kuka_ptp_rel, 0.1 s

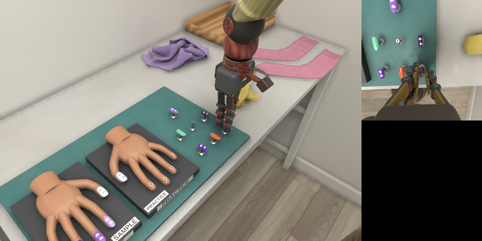R joints 46 25 34 91 0 30 -23, 419 -394 57, 0 0 -100, -39 -92 0, 13. Torso joints 258. Camera 358 181 586, 23 -69 -68, -94 -33 2

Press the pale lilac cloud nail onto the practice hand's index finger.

PTP_REL {A1 -0.41, A2 -1.10, A3 -0.28, A4 0.63, A5 -0.01, A6 0.73, A7 0.42}
GRIP(0.0)
